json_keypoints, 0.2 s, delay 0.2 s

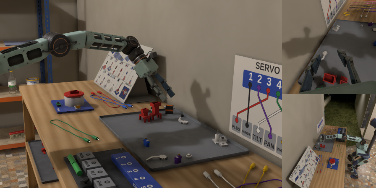R 828 -13 136, 41 -56 -72, -80 -60 1, 69. Base. Camera 95 -1373 540, 39 88 -25, 91 -40 1
{"arm": {"points": [778.4, 54.8, 221.9, 863.2, 13.9, 135.3, 791.9, -39.1, 136.1]}, "base": [0.0, 0.0, 0.000]}

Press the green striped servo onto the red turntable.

{"arm": {"points": [778.4, 54.8, 222.1, 863.2, 13.9, 135.5, 792.0, -39.1, 136.2]}, "base": [0.9, 18.8, 0.000]}
